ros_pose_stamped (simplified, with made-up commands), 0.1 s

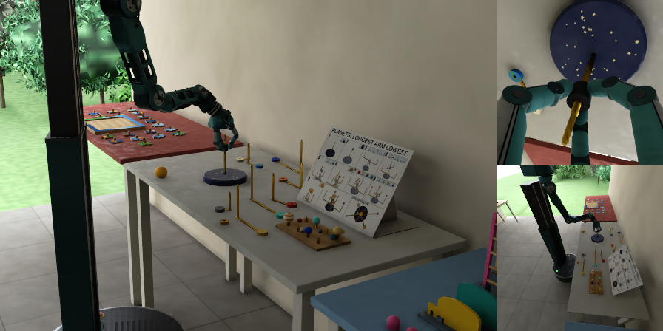R 445 303 140, 17 20 -97, -97 19 -13, 20, tips 0 -18 152, 15 9 151, -17 10 152. Base. Camera 160 -2124 769, 15 95 -28, 99 -15 0
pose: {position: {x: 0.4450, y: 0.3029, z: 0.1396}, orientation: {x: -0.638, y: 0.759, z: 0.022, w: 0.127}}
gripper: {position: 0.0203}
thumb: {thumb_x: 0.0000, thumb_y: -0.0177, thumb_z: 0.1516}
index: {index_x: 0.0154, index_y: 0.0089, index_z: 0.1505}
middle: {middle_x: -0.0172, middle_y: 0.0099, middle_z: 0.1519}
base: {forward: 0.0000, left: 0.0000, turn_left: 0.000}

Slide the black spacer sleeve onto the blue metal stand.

pose: {position: {x: 0.4459, y: 0.3002, z: 0.1169}, orientation: {x: -0.629, y: 0.750, z: 0.035, w: 0.201}}
gripper: {position: 0.0053}
thumb: {thumb_x: 0.0000, thumb_y: -0.0094, thumb_z: 0.1479}
index: {index_x: 0.0047, index_y: 0.0031, index_z: 0.1459}
middle: {middle_x: -0.0047, middle_y: 0.0022, middle_z: 0.1449}
